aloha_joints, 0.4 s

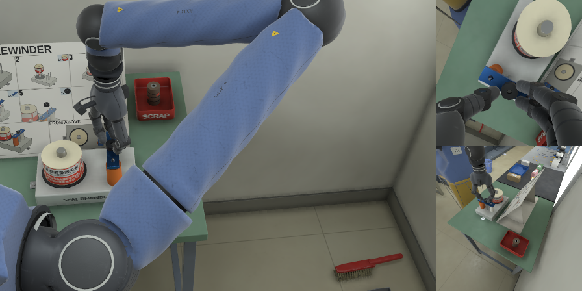R joints 124 36 -113 132 -70 19 143, 559 -129 150, 0 0 -100, 74 67 0, 26, tips 0 -28 176, 15 21 178, -15 21 178. Torso joints 565. Camera -440 -446 1203, 70 4 -71, 12 -99 7
[2.171, 0.620, -1.964, 2.308, -1.230, 0.336, 2.487, 0.17, 0.000, -0.028, 0.176, 0.015, 0.021, 0.178, -0.015, 0.021, 0.178, 0.565]

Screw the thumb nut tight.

[2.191, 0.612, -1.993, 2.307, -1.203, 0.339, 1.704, 0.22, 0.000, -0.029, 0.176, 0.015, 0.027, 0.178, -0.015, 0.027, 0.178, 0.566]
